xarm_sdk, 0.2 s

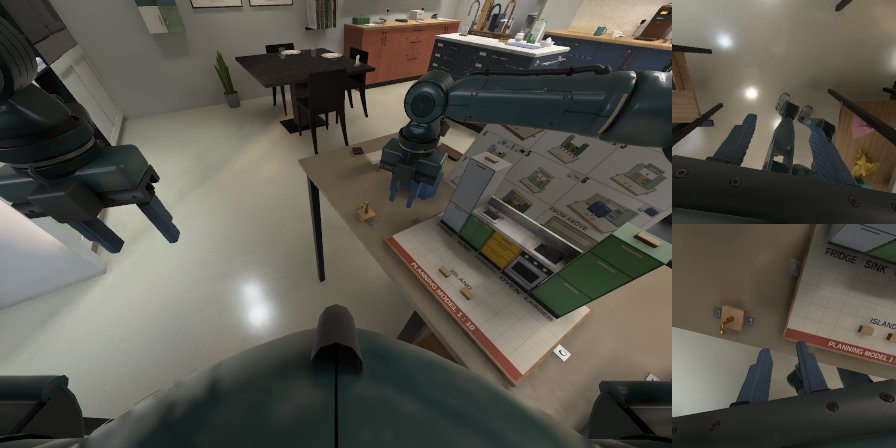R 494 -147 139, 4 -2 -100, -54 -84 0, 29. L 306 267 228, 1 0 -100, 25 -97 0, 62. Base. Head 0 47. Camera 109 0 466, 68 0 -73, 0 -100 0
right.set_servo_cartesian([494.0, -146.9, 139.3, -179.8, -2.3, -33.0])
right.set_gripper_position(223)
left.set_servo_cartesian([306.3, 267.4, 228.0, -179.9, -0.5, 14.4])
left.set_gripper_position(477)
base.move(0.0, 0.0, 0.0)
head.move(0.0, 46.9)

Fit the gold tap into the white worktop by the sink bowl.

right.set_servo_cartesian([532.1, -110.8, 130.2, -179.7, -0.9, -47.8])
left.set_servo_cartesian([306.3, 267.5, 228.2, -179.9, -0.5, 14.4])
base.move(0.1, 0.1, 0.0)
